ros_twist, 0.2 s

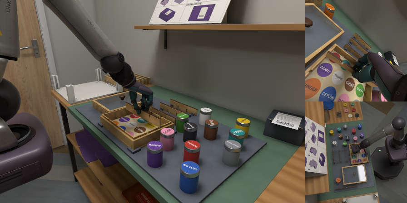R 494 18 81, -2 -5 -100, 100 2 -2, 2, tips 14 39 124, 21 55 125, 4 55 125, -10 40 66, -21 39 60. Base. Camera 93 -549 394, 59 72 -37, 77 -64 -1

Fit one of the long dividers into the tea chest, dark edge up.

twist: {linear: {x: 0.001, y: 0.006, z: -0.004}, angular: {x: 0.02, y: -0.02, z: 0.00}}
gripper: {position: 0.000}
thumb: {thumb_x: 0.000, thumb_y: 0.000, thumb_z: 0.000}
index: {index_x: 0.000, index_y: 0.000, index_z: 0.000}
middle: {middle_x: 0.000, middle_y: 0.000, middle_z: 0.000}
ring: {ring_x: 0.000, ring_y: 0.000, ring_z: 0.000}
little: {little_x: 0.000, little_y: 0.000, little_z: 0.000}
cmd_vel: {linear: {x: 0.000, y: 0.000}, angular: {z: 0.00}}
